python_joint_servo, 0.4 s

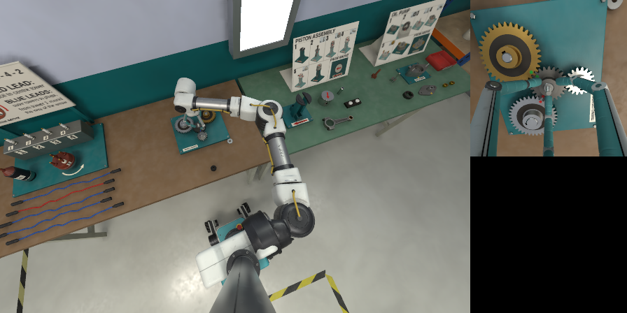R joints 96 22 -92 81 91 -89 -80, 690 -68 50, -1 0 -100, -75 66 0, 30, tips 0 -21 198, 19 11 199, -19 10 199. Torso joints 281. Base. Camera 113 -29 959, 32 -15 -93, -43 -91 0
arm.servo_j([1.683, 0.385, -1.607, 1.406, 1.591, -1.547, -1.400])
arm.gripper.move(0.030)
arm.move_thumb(0.000, -0.021, 0.198)
arm.move_index(0.019, 0.011, 0.199)
arm.move_middle(-0.019, 0.010, 0.199)
torso.move(0.281)
base.move(0.000, 0.000, 0.000)

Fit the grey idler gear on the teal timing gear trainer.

arm.servo_j([1.681, 0.386, -1.607, 1.406, 1.590, -1.547, -1.401])
arm.gripper.move(0.036)
arm.move_thumb(0.000, -0.025, 0.199)
arm.move_index(0.021, 0.013, 0.199)
arm.move_middle(-0.021, 0.012, 0.199)
